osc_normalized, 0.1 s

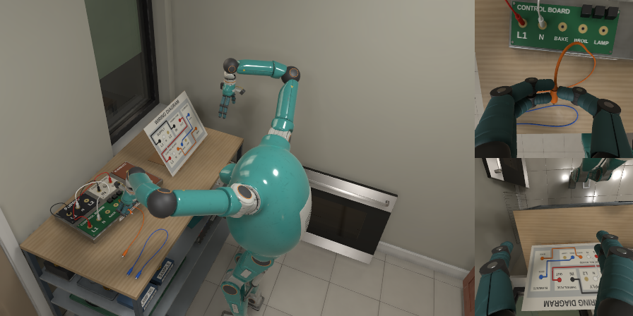R 319 -354 330, 0 0 -100, 0 100 0, 126, tips 0 -75 146, 12 74 147, -12 74 147. L 492 308 142, 30 2 -95, -10 -99 -5, 4, tips 0 12 130, 12 -7 130, -12 -10 131. Base. Camera -281 1179 1386, 25 -72 -64, -92 -38 7

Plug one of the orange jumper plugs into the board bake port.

[0.000, 0.000, 0.000, 0.000, 0.000, 0.000, -1.00, 0.000, 0.000, 0.000, 0.000, 0.000, 0.000, 0.000, 0.000, 0.000, 0.014, -0.047, 0.016, 0.001, -0.071, 0.136, 1.00, 0.000, 0.000, 0.000, 0.000, 0.000, 0.000, 0.000, 0.000, 0.000, 0.000, 0.000, 0.000]
